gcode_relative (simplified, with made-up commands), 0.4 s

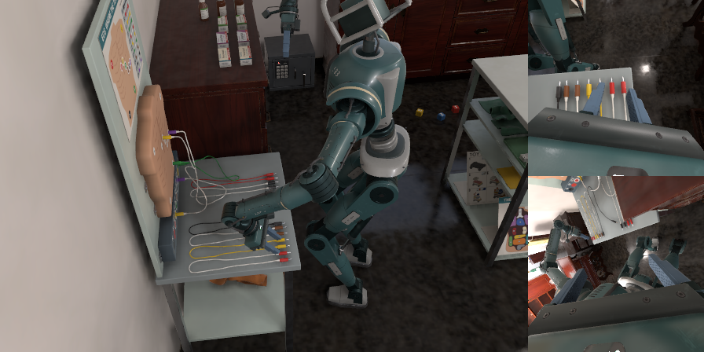R 324 -88 1177, -5 60 -80, 17 -79 -59, 110. L 232 504 814, -57 -22 -79, -10 97 -20, 40. Base. Camera -22 1460 2028, 21 -71 -68, -97 -24 -4

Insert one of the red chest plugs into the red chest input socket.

T2 G91 G1 X-4.6 Y17.8 Z-31.6 A8.8 B6.5 C12.7 S39.8
